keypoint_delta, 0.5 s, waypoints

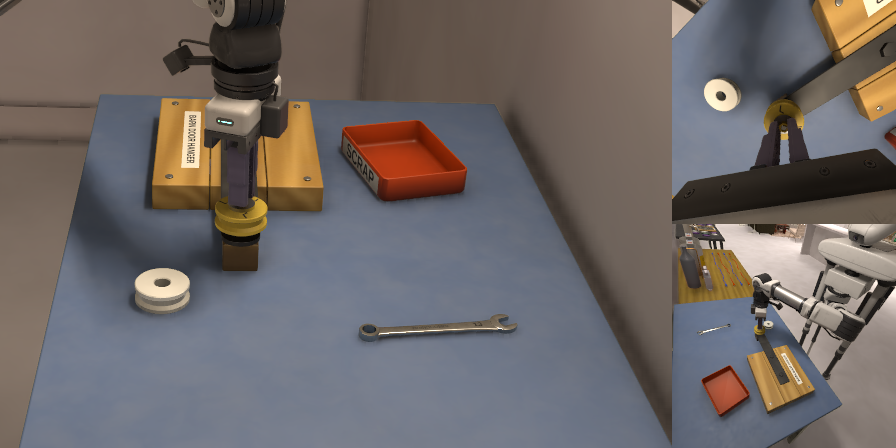R -65 586 1088, 0 100 0, 27 0 96, 12. Base. Camera 679, 3 50 87, 100 -7 0

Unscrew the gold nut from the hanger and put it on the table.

R500499500524500518476500482 B500500500
